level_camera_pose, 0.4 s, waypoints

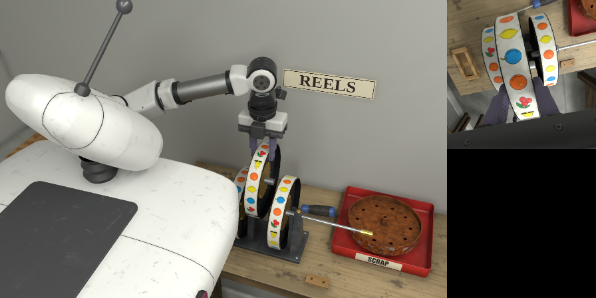R 62 687 879, 1 100 1, 92 0 -38, 35. Base. Camera 1009, -3 60 80, 100 6 0
R515672470501600501592500462035 B500500500

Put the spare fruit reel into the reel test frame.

R516685470501600500592500462025
